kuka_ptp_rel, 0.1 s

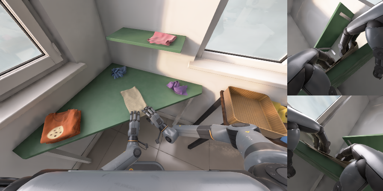R joints 36 44 -94 76 -107 -61 168, 470 -18 752, 65 60 -47, 36 31 88, 73, tips 17 2 124, 28 92 125, 6 92 124, -17 92 121. L joints -12 22 -55 102 73 57 -72, 445 51 752, 88 4 -47, -47 6 -88, 74, tips 16 -2 123, 28 -93 125, 6 -92 125, -17 -92 121. Torso joints 646. Base. Head 0 50. Camera 126 0 1396, 64 0 -77, 0 -100 0

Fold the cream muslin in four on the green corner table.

R: PTP_REL {A1 -0.27, A2 0.40, A3 -0.10, A4 0.63, A5 -0.04, A6 -0.19, A7 -0.37}
R: GRIP(71.7)
R: SET_middle({middle_x 0.0, middle_y -0.3, middle_z 1.3})
L: PTP_REL {A1 -0.35, A2 -0.02, A3 -0.29, A4 0.17, A5 -0.32, A6 0.24, A7 -0.07}
L: GRIP(70.6)
